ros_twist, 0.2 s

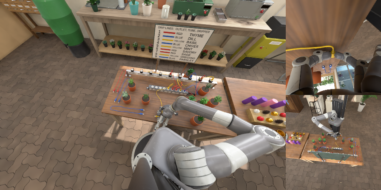R 276 226 10, -38 36 -85, -87 -46 19, 7, tips 0 -18 158, 30 124 157, 0 13 161, -30 124 157. Base. Head 35 61. Camera -6 194 859, 40 28 -87, 57 -82 0

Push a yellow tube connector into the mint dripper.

twist: {linear: {x: 0.001, y: 0.000, z: 0.011}, angular: {x: 0.00, y: 0.00, z: 0.00}}
gripper: {position: 0.000}
thumb: {thumb_x: 0.000, thumb_y: 0.015, thumb_z: -0.005}
index: {index_x: 0.000, index_y: -0.020, index_z: 0.015}
middle: {middle_x: 0.000, middle_y: -0.022, middle_z: -0.009}
ring: {ring_x: 0.000, ring_y: -0.018, ring_z: 0.016}
cmd_vel: {linear: {x: 0.000, y: 0.000}, angular: {z: 0.00}}
head: {pan: 0.00, tilt: 0.00}
